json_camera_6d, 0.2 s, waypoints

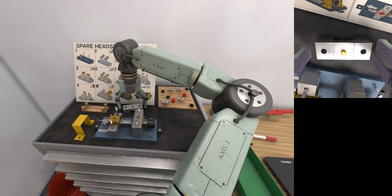R -69 35 533, 0 80 61, 99 -11 13, 104. Base. Camera 1347, 0 -79 -61
{"arm": {"position": [-0.069, 0.035, 0.533], "rotation": [-0.169, -0.597, 0.784, 0.986, -0.105, 0.133], "gripper": 0.104}, "base": [0.000, 0.000, 0.000]}

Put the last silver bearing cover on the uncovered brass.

{"arm": {"position": [-0.069, 0.045, 0.542], "rotation": [-0.168, -0.597, 0.784, 0.986, -0.105, 0.132], "gripper": 0.104}, "base": [0.000, 0.000, 0.000]}
